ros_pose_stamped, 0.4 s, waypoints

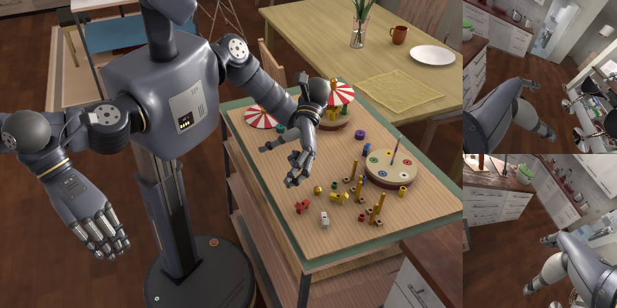R 304 -408 1329, 0 0 -100, 100 0 0, 96, tips 15 -12 123, 21 106 124, 4 106 125, -13 107 122, -28 104 102. L 428 -22 1275, -37 -80 -47, -92 38 9, 96, tips 15 12 123, 23 -106 124, 6 -106 125, -10 -40 66, -21 -39 60. Base. Camera 796 -569 1903, -51 54 -67, 76 65 -5
right_pose: {position: {x: 0.3044, y: -0.4085, z: 1.3290}, orientation: {x: -0.707, y: -0.707, z: 0.000, w: 0.000}}
right_gripper: {position: 0.0960}
right_thumb: {thumb_x: 0.0149, thumb_y: -0.0120, thumb_z: 0.1231}
right_index: {index_x: 0.0211, index_y: 0.1056, index_z: 0.1242}
right_middle: {middle_x: 0.0039, middle_y: 0.1063, middle_z: 0.1253}
right_ring: {ring_x: -0.0126, ring_y: 0.1067, ring_z: 0.1216}
right_little: {little_x: -0.0282, little_y: 0.1044, little_z: 0.1022}
left_pose: {position: {x: 0.4282, y: -0.0223, z: 1.2747}, orientation: {x: 0.497, y: -0.700, z: 0.252, w: 0.447}}
left_gripper: {position: 0.0960}
left_thumb: {thumb_x: 0.0151, thumb_y: 0.0123, thumb_z: 0.1230}
left_index: {index_x: 0.0233, index_y: -0.1055, index_z: 0.1243}
left_middle: {middle_x: 0.0059, middle_y: -0.1062, middle_z: 0.1253}
left_ring: {ring_x: -0.0098, ring_y: -0.0400, ring_z: 0.0661}
left_little: {little_x: -0.0210, little_y: -0.0390, little_z: 0.0596}
base: {forward: 0.0000, left: 0.0000, turn_left: 0.000}

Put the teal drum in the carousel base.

right_pose: {position: {x: 0.3042, y: -0.4086, z: 1.3289}, orientation: {x: -0.707, y: -0.707, z: 0.000, w: 0.000}}
left_pose: {position: {x: 0.4579, y: 0.0950, z: 1.2072}, orientation: {x: 0.575, y: -0.605, z: 0.344, w: 0.429}}
left_thumb: {thumb_x: 0.0150, thumb_y: 0.0119, thumb_z: 0.1231}
left_index: {index_x: 0.0226, index_y: -0.1056, index_z: 0.1242}
left_middle: {middle_x: 0.0055, middle_y: -0.1062, middle_z: 0.1253}
left_ring: {ring_x: -0.0098, ring_y: -0.0401, ring_z: 0.0661}
left_little: {little_x: -0.0214, little_y: -0.0388, little_z: 0.0603}
base: {forward: -0.0002, left: 0.0000, turn_left: 0.000}
